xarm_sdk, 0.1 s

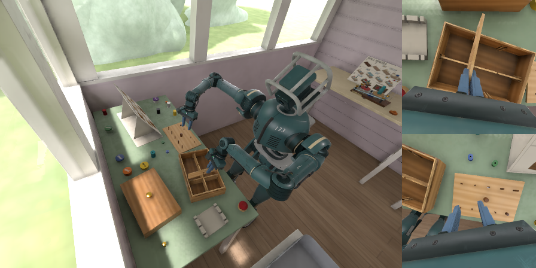R 412 -371 153, 20 8 -98, 38 -92 0, 40. L 450 -35 119, 37 -6 -93, -15 -99 1, 4. Base. Camera 827 399 949, -41 -59 -70, -86 51 8
right.set_servo_cartesian([412.0, -371.1, 153.0, -179.9, -12.2, 22.4])
right.set_gripper_position(309)
left.set_servo_cartesian([450.3, -34.9, 119.0, 179.5, -21.9, -8.6])
left.set_gripper_position(31)
base.move(0.0, 0.0, 0.0)

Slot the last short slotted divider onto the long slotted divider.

right.set_servo_cartesian([412.3, -370.9, 153.2, -179.9, -12.3, 22.3])
left.set_servo_cartesian([435.9, -84.2, 118.9, 179.2, -21.9, -10.3])
left.set_gripper_position(0)
base.move(0.0, -0.1, 0.0)
